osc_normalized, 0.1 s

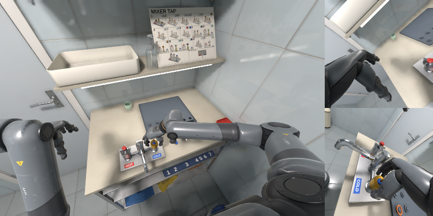R 480 -69 84, -1 -1 -100, 35 94 -1, 51, tips 17 13 124, 27 80 125, 6 80 124, -13 40 66. L 468 268 271, 0 0 -100, -100 0 0, 96, tips 17 13 122, 29 -106 123, 6 -107 125, -18 -107 121. Base. Camera 131 -21 681, 71 -19 -68, -26 -96 0

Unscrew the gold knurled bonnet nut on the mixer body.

[0.002, 0.005, 0.003, 0.002, 0.001, -0.294, -0.05, 0.000, 0.000, 0.000, 0.000, 0.000, 0.000, 0.000, 0.000, 0.000, 0.000, 0.000, 0.000, 0.000, 0.000, 0.000, 0.000, 0.000, 0.000, -1.00, 0.000, 0.000, 0.000, 0.000, 0.000, 0.000, 0.000, 0.000, 0.000, 0.000, 0.000, 0.000, 0.000, 0.000, 0.000]
